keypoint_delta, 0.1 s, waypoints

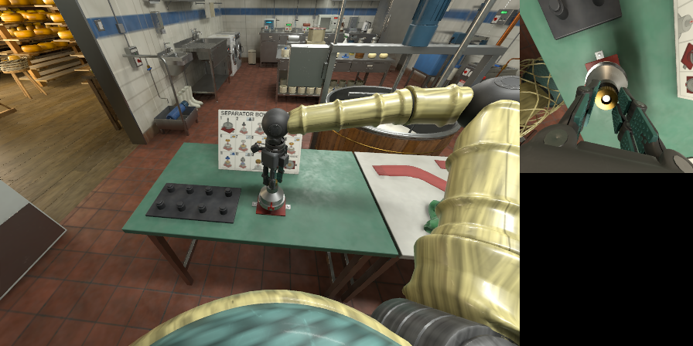R 48 493 501, 0 100 -1, 63 0 78, 33. Head -16 42. Camera 654, 0 68 74, 100 0 0

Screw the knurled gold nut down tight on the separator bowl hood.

R498501498490501538510501461 E502500
